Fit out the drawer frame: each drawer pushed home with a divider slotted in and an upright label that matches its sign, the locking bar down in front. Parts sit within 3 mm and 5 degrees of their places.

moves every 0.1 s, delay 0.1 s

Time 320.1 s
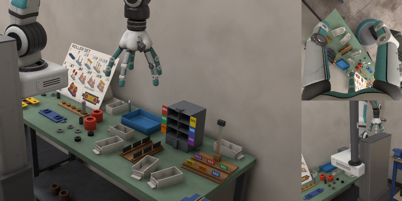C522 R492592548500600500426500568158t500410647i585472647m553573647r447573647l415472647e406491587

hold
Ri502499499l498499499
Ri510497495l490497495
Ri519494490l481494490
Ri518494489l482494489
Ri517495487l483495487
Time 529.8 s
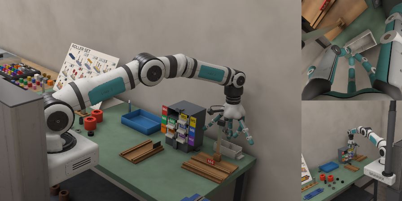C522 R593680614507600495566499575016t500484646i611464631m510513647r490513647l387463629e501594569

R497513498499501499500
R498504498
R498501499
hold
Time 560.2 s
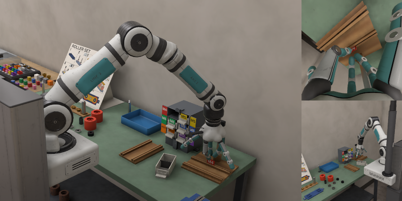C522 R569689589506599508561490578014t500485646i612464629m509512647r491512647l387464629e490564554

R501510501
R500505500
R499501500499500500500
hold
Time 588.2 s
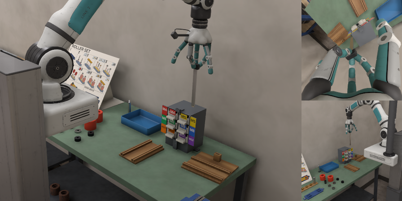C522 R546601620499600499567502574010t500488646i589471645m507511645r493511645l411471645e468508562

R488495507
R494498502
R497498500
Rt500528478m497478487r503477486
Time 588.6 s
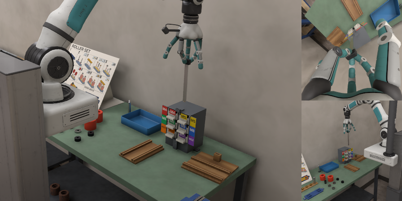C522 R541600623499600498568502573010t500488646i589471645m507511645r493511645l411471645e466507562

hold
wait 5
R500498498m498478487r502477486
hold
hold
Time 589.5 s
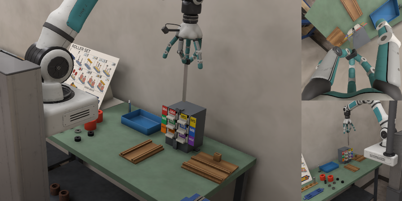C522 R540600623498600498568502573010t500487646i589471645m507511645r493511645l411471645e466507562

hold
R496504501
R493508503499500501500
R490512505499499501500t500529478m499478488r501477487
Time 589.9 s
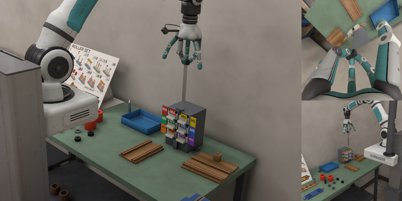C522 R539601624498600498568503573010t500487646i589471645m507511645r493511645l411471645e466507563

R489514506500499501500
R492514503
R497511500
R499508499
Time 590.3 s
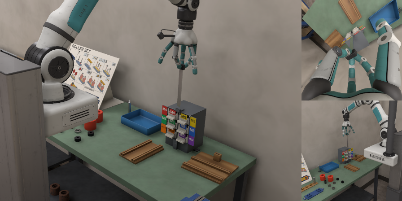C522 R536607626497600498567504574010t500487646i589471645m507511645r493511645l411471645e466508564

R500506499
R500505498
R499504498
R499502498
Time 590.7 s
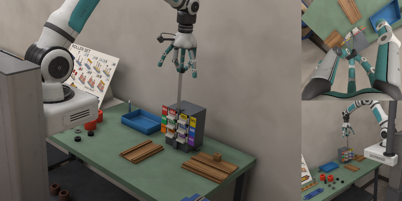C522 R536610626497600498567504574010t500487646i589471645m507511645r493511645l411471645e467508565

hold
R500499499m500478488r500477487
hold
R500500499
R500505498
R500511498
